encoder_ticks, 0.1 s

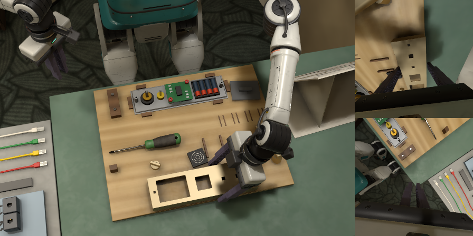R joints 136 75 -123 136 -74 91 13, 299 -293 958, 0 0 -100, 71 -70 0, 14. L joints 87 8 -103 31 -59 72 108, 640 68 837, 0 -37 -93, 100 0 0, 92. Torso joints 321. Base. Camera 957 -140 1904, -43 12 -89, 21 98 3
3596,2904,654,3598,1211,3084,2192,14,3035,2136,878,2406,1373,2870,3281,92,321,0,0,2048

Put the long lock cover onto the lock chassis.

3596,2904,654,3598,1211,3084,2192,14,3035,2133,878,2401,1373,2872,3279,72,321,0,0,2048
